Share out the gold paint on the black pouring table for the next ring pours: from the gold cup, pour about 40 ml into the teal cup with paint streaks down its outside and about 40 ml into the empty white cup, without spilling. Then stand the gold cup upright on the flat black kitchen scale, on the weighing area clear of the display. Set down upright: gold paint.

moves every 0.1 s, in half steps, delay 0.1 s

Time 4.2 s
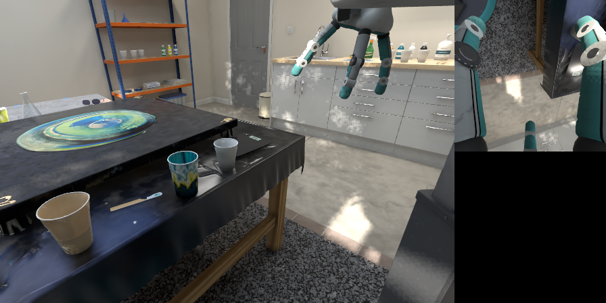C525 R559517380482595525518479596158t500410647i585472647m553573647r447573647l415472647e560364324

hold
Ri502499499l498499499
Ri510497495l490497495
Ri519494489l481494489
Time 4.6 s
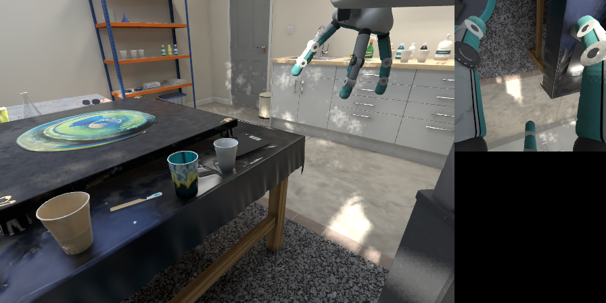C525 R559517380482595525518479596158t500410647i586472646m553573647r447573647l414472646e560364324

Ri518494489l482494489
Ri516495489l484495489
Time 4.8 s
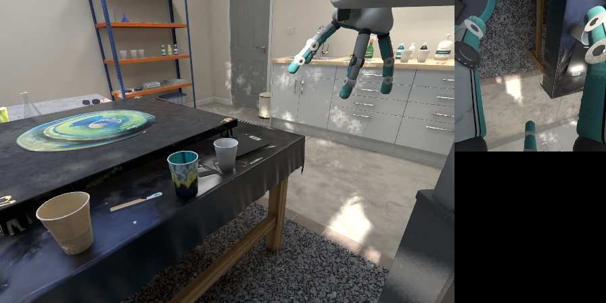C525 R559517380482595525518479596158t500410647i598468640m553573647r447573647l402468640e560364324

Ri512496491l488496491
hold
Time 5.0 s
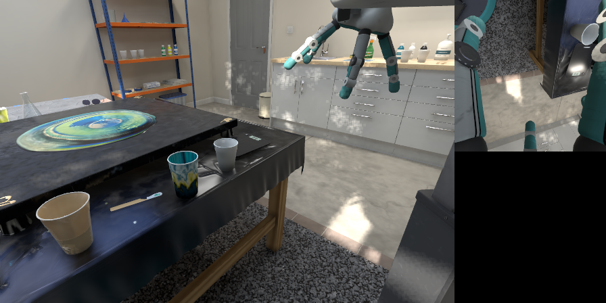C525 R559517380482595525518479596158t500410647i607465634m553573647r447573647l393465634e560364324

hold
R498500500
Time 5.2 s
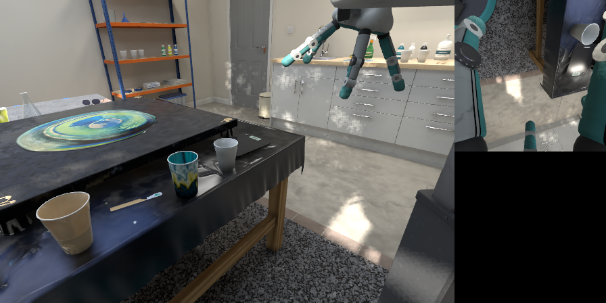C525 R559517380482595525518479596158t500410647i612463630m553573647r447573647l388463630e560364324

R488502503500496500500t500504500m498497500r502497500
R477504506500494500500t500507500m496494500r504494500
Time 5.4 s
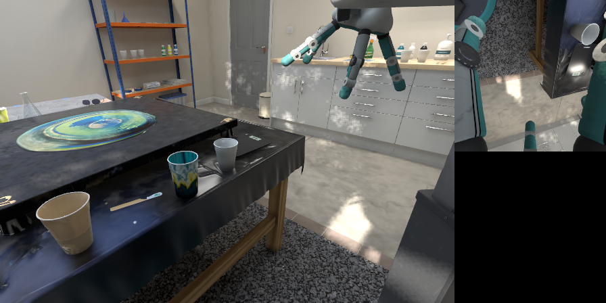C525 R559517380482595524517479596158t500410647i613463629m553573647r447573647l387463629e560364324

R461508510500490500500t500510500m494492500r506492500
R448512513500488502500t500510500m494492500r506492500
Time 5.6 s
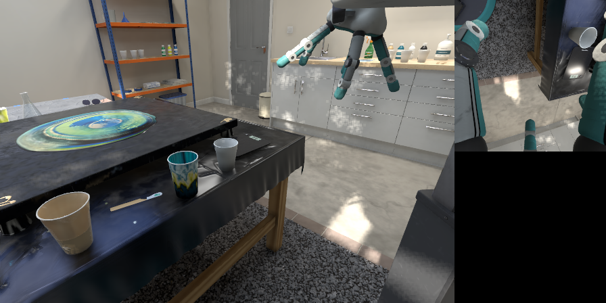C525 R555518381481595524515479597153t500416647i613463629m550568647r450568647l387463629e560365325

R431518511499488504500t500504501i499500501m498497501r503497501l501500501
R416522509498490507500t500495500i500501500m500501500r500501500l500501500
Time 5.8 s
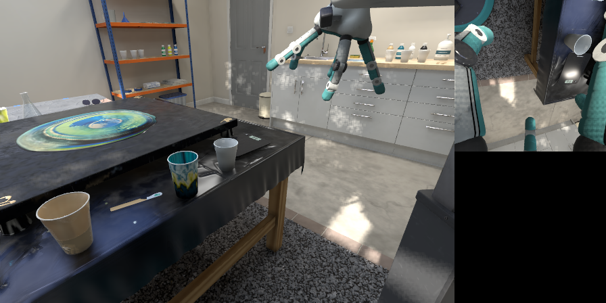C525 R549520382479595523510479597140t500422647i613463629m546563647r454563647l387463629e558366328

R406524503496494509500t500497499i500501500m499499499r501499499l500501500
R402526498495496512500t500502499i500500499l500500499
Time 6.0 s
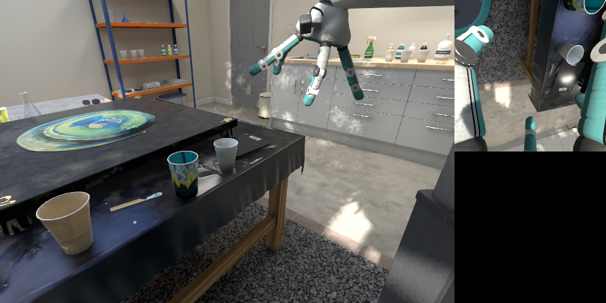C525 R539522383476595521507481598144t500419647i612464630m546564647r454564647l388464630e554367332

R403528491495498514500t500506499
R404528487495498514500t500512501i501499499m495493501r504493501l499499499
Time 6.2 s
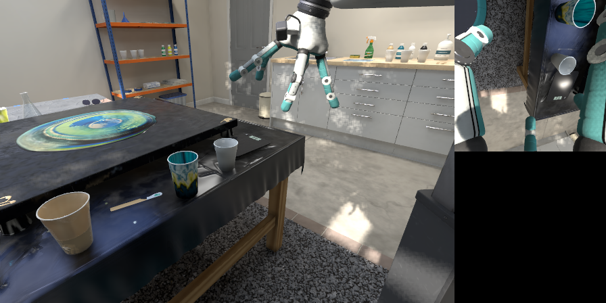C525 R528526382472594518507483598139t500421647i610465632m545562646r455562646l390465632e550370337

R403528485495498514500t500501500i503499497m500499500r500499500l497499497
R402530481495500514500t500499500i503499497m501501500r499501500l497499497
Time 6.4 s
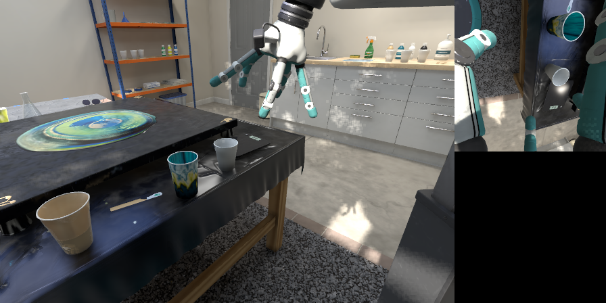C525 R518529381468593516507485599130t500428647i609465633m543559647r457559647l391465633e545372340

R406530478495502514500i504499496l496499496
R405530476496502516500
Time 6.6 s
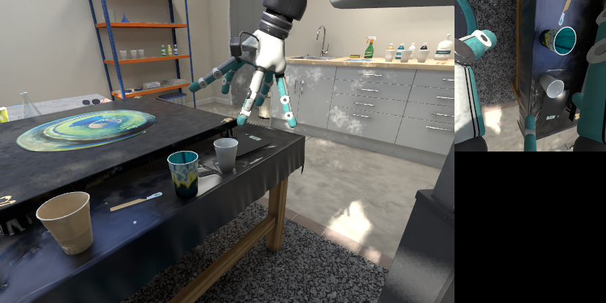C525 R507532379463592514508488599134t500425647i610464632m544560647r456560647l390464632e539376344

R407532474496502517500
R409532474496502517500
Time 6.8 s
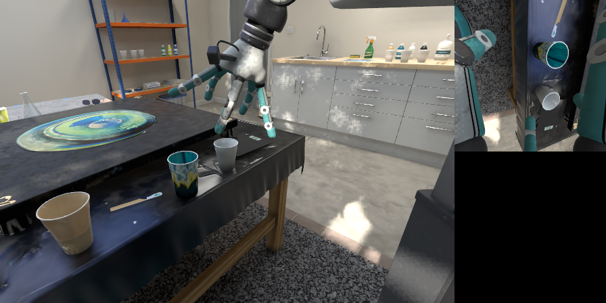C525 R496536376459590513510490599136t500424647i610464632m545561647r455561647l390464632e532379346

R410532471495502520500
R410534469495504520500
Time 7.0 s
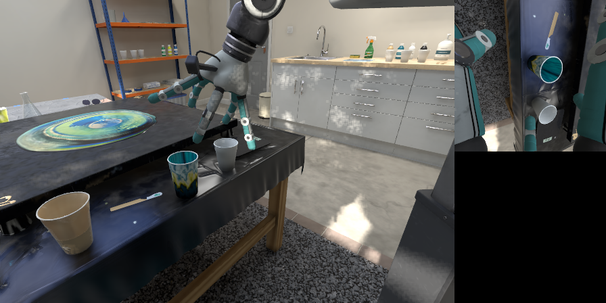C525 R486540373453588512511492599136t500424647i610464632m545561647r455561647l390464632e526384349

R410534469495504522500
R410534469494504524500
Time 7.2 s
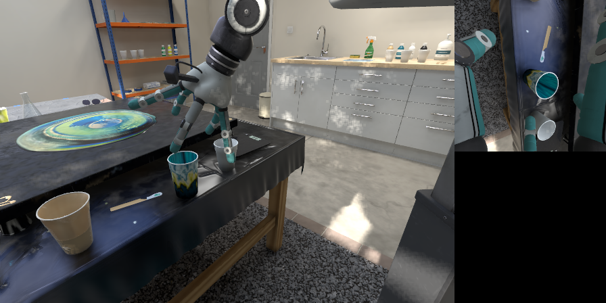C525 R476544370447584511513495599136t500424647i610464632m545561647r455561647l390464632e518389350

R414536468492506525500
R413538466492506525500
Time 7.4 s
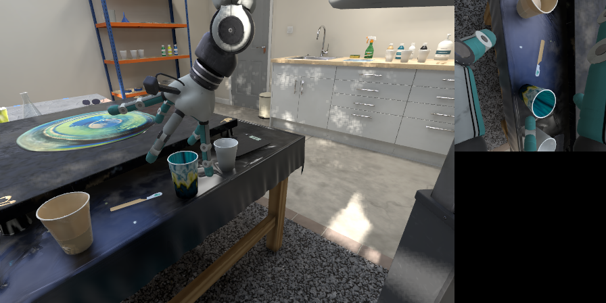C525 R466548366440580509515499599136t500424647i610464632m545561647r455561647l390464631e511395351

R413538466492506527500
R416538468490506527500
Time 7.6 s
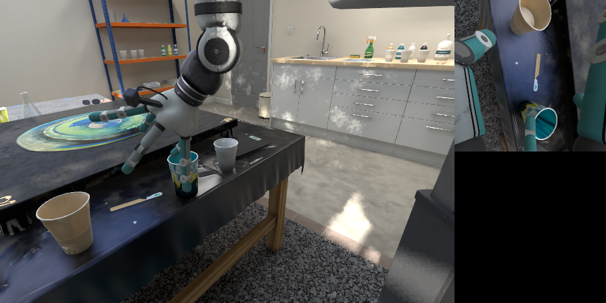C525 R456552363434574508517504598136t500424647i610464632m545561647r455561647l390464631e504402352

R420540471489504523500
R426538475490502519500
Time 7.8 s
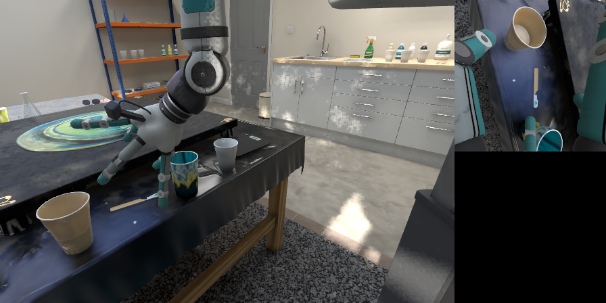C525 R446556359427568507518509598136t500424647i610464632m545561647r455561647l390464631e497410351

R440534482495498512500
R453530487498496507500
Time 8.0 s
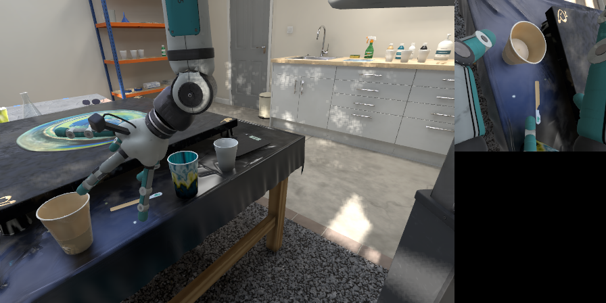C525 R438561357424564505518513597136t500424647i610464632m545561647r455561647l390464631e492417350

R467520494
R481512499499498502500
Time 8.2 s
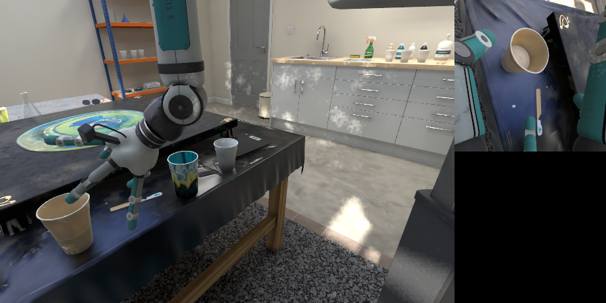C525 R433564356422563504516514598136t500424647i610464632m545561647r455561647l390464631e488422348

R492506500
hold
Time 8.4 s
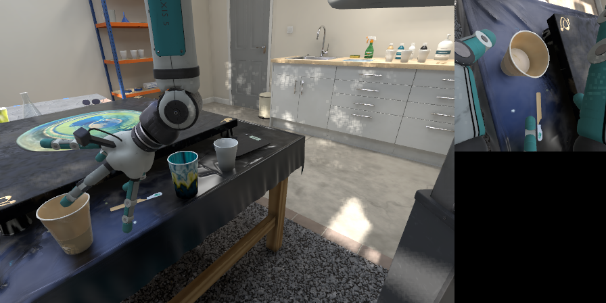C525 R431565356422563503516515598136t500424647i610464632m545561647r455561647l390464631e487424348

R501498498
hold
hold
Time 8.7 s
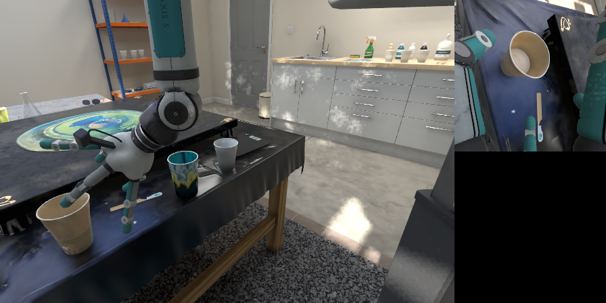C525 R431565355422563503515515598136t500424647i610464632m545561647r455561647l390464631e487425348

hold
R504496499
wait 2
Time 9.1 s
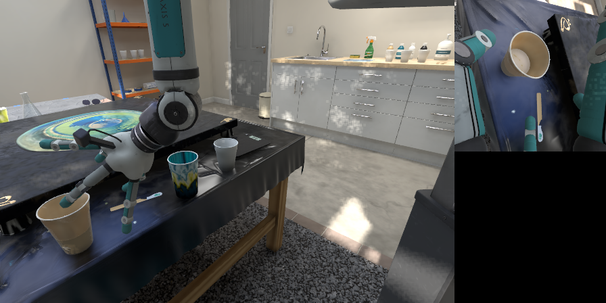C525 R431565355422563503515515598136t500424647i610464632m545561647r455561647l390464631e487424348

R502498500
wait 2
R496504499
R487510499t500502500i502499498m499499500r501499500l498499498
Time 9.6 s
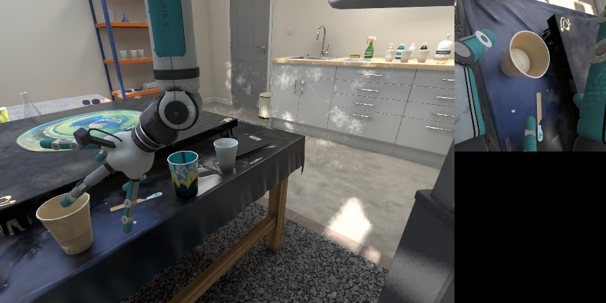C525 R431565356422563503515515598136t500424647i610464632m545561647r455561647l390464631e487424348

R479518499t500505500m499498500r502498500
R473526499t500509501i500499500m496495501r504495501l500499500
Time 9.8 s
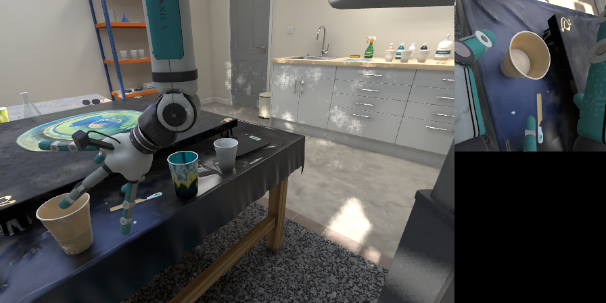C525 R430566355422563503515515598136t500425647i610464631m545561647r455561647l389464631e486426348

R465534499t500502500i502499498m498498500r501498500l498499498
R458538498502500501500t500499500m499498500r501498500
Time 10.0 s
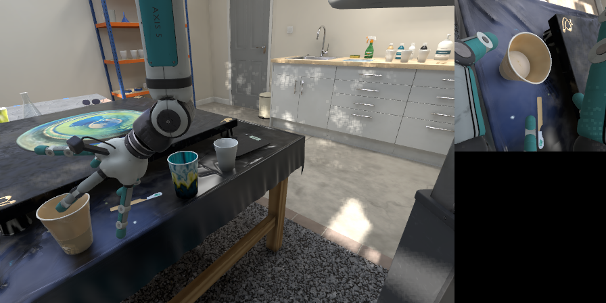C525 R426570355422563503515515598127t500431647i610464632m543559647r458559647l390464631e484431346

R456540499t500507500i500501500m495493500r505493500l500501500
R458540498t500499500i502500498m499498500r501498500l498500498
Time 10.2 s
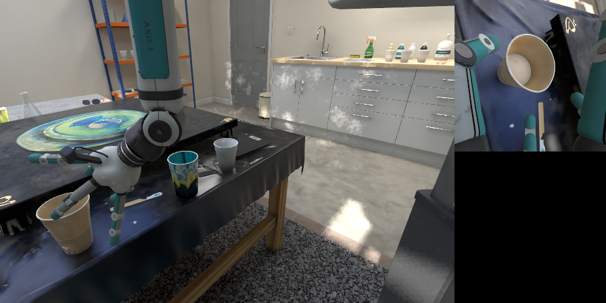C525 R420575355422562503515514598127t500429647i611464631m542558647r458558647l389464630e481437344

R465534499t500502500m498497500r502497500
R473526499i503499497m499498500r501498500l497499497
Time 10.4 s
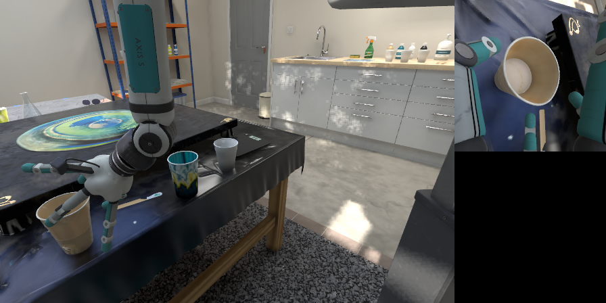C525 R417579356422562503515514598118t500434647i610465632m540554647r460554647l390465632e480439343

R481518499t500510500i501499499m494492500r506492500l499499499
R487510499t500500499i503499497m499499500r501499500l497499497
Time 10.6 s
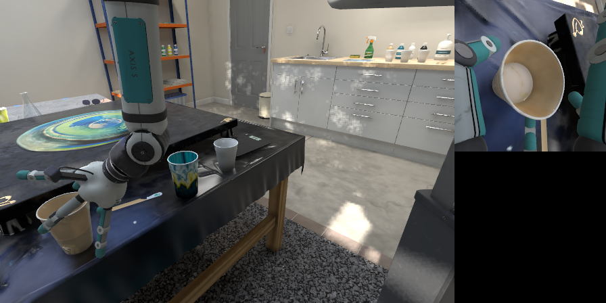C525 R413582355422562503515514598119t500432647i610465632m539554647r461554647l390465632e479443342

R495504497t500502500m498498500r502498500
R499498496t500501500m498497500r502497500
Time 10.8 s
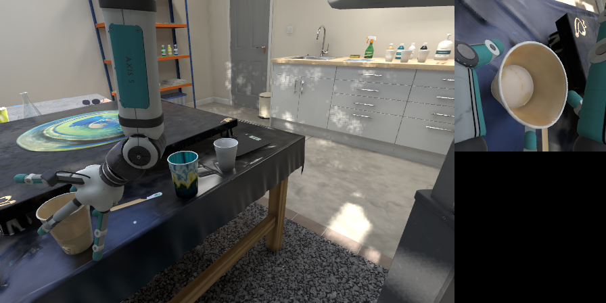C525 R412583355422562503515514598109t500437647i610464632m536550647r463550647l390464632e479445342

hold
Rt500504500
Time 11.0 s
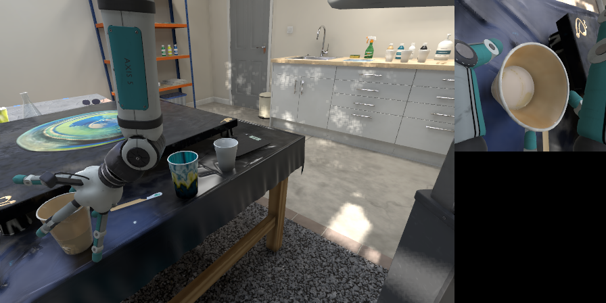C525 R411584355422562503515514598110t500436647i610464631m536550647r464550647l389464631e479445341

Rt500505500m498497500r502497500
Rt500507500m496495500r504495500
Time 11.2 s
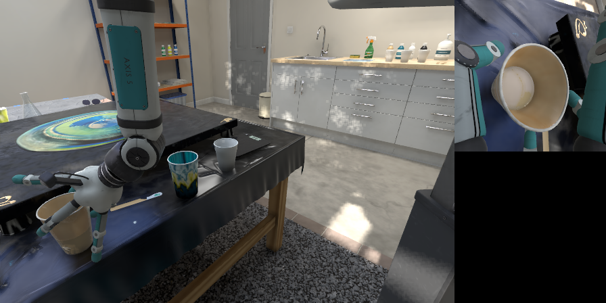C525 R411583355422562503515514598104t500438647i610464632m535548647r465548647l389464631e478445341

Rt500509500m495493500r506493500
R501498498t500511500m494491500r507491500
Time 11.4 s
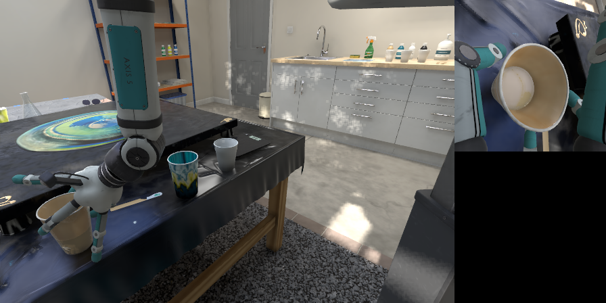C525 R411583355422562503515514598099t500442647i610464632m533546647r467546647l389464631e478445341

Rt500511500m493491500r507491500
Rt500504499m498497499r502497499l498499498
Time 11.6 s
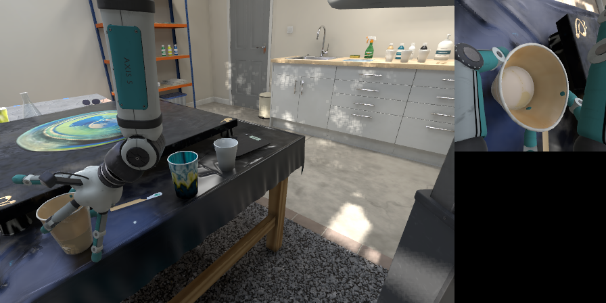C525 R411583355422562503515514598089t500447647i610464632m531542647r470542647l389464631e478445341

R502498500t500513496i500499500m493491497r507490497l501500500
Rt500523493i497501503m488484494r512483494l503501503
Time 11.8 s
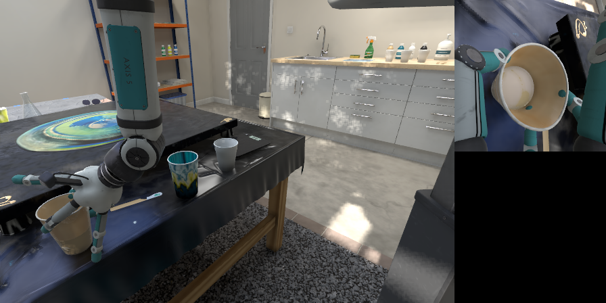C525 R411583355422562503515514598087t500448647i610464632m530541647r470541647l389464631e478445341

Rt500525492i494502505m486482494r513481494l506502505
Rt500526492i493503506m486481494r514480493l506502504
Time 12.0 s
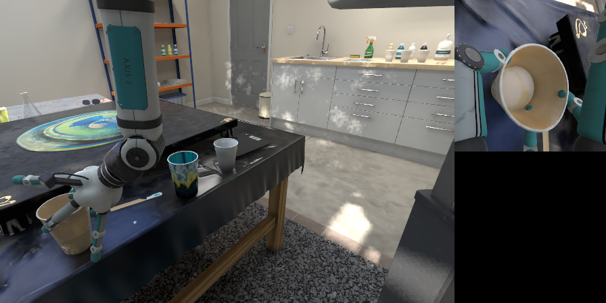C525 R411583355422562503515514598084t500450646i610464632m529540646r471541647l392465634e478445341

Rt500525493i494502505r514480494l505502504
Ri495502504l506502504
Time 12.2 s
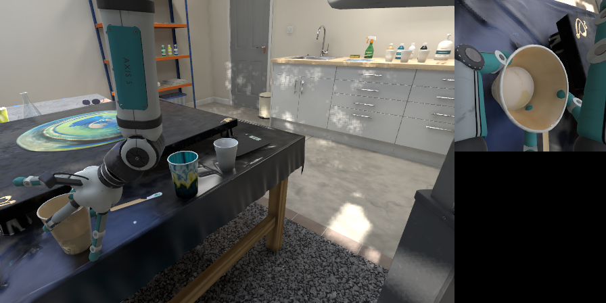C525 R411583355422562503515514598082t500451646i605466636m528540646r471540646l396466637e478445341

Rl506502504
R502496500
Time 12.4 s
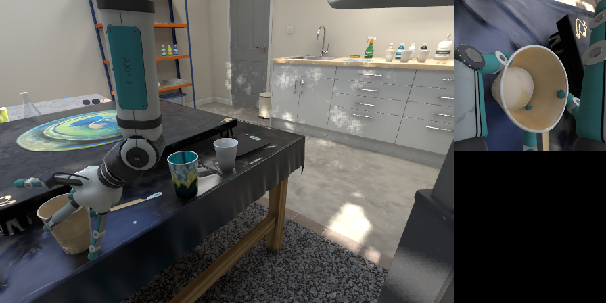C525 R411583355422562503515514598081t500452646i602467638m528539646r471540646l398467638e478445341

R502488500l505502503
R504476501500502500500
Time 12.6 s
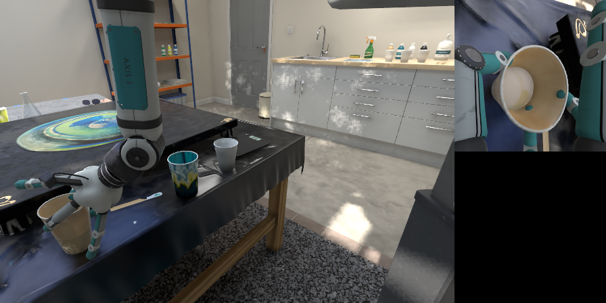C525 R411583355422562503515514598081t500452646i601468640m528539646r471540646l402468641e478445341

R509464504498504500500i499500500m488481494l504501502
R516454506496504499500
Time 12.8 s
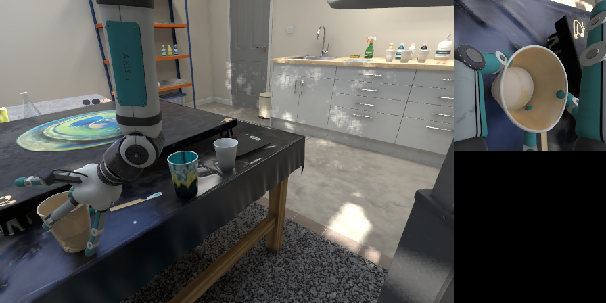C525 R412581355422562504516514598081t500452646i600468640m527540646r471540646l405469642e478442341

R525446510491510496500r515481493l503501501
R534444512484516494500i496501502l503501501
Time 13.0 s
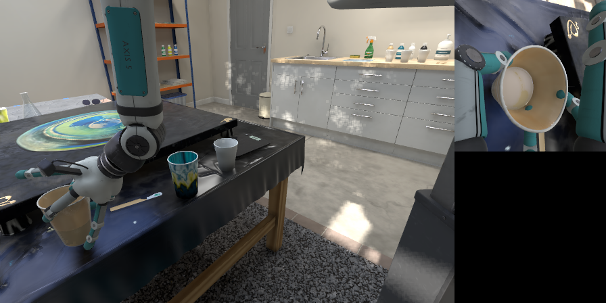C525 R413577356422563504518516597081t500452646i599468640m527539646r471540646l406470643e479438342

R539450515480520493500i494502503l503501501
R539454515478522493500
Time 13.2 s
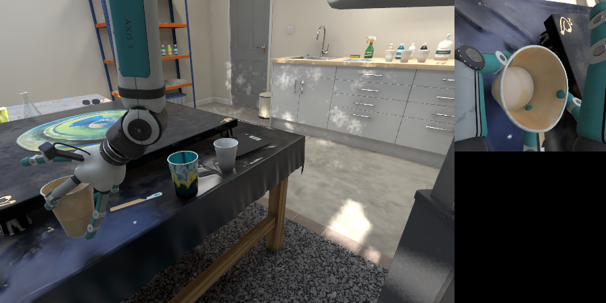C525 R417571357424565505524521595081t500452646i598468640m528539646r471540646l409470644e481430342

R539460515475524492500i495502503l502500501
R539464517475524492500t500523493i495502503
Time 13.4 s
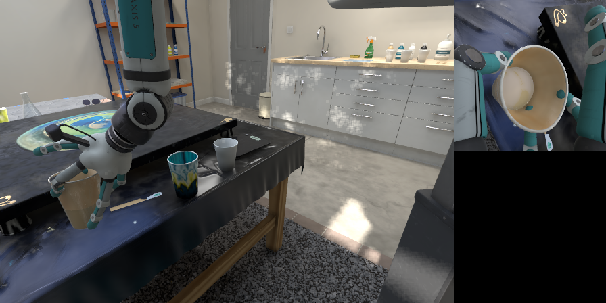C525 R421566359426567506532528590081t500452646i594469643m528539646r472540646l410471644e484424343

R538468519477526491500
R538470519477526491500
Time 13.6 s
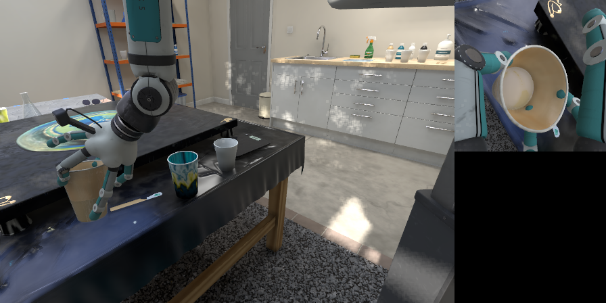C525 R425562361429570506542535584081t500452646i592470644m528539646r472540646l411471645e486419344

R538472519478526493500
R538474521478528493500
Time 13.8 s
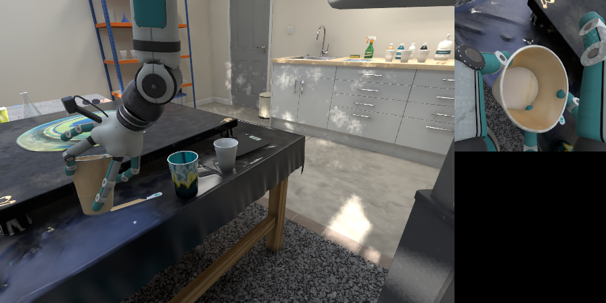C525 R429559363432573507551540576081t500452646i590471645m528539646r472540646l411471645e489414345

R536476522477528491500
R534478522478526493500
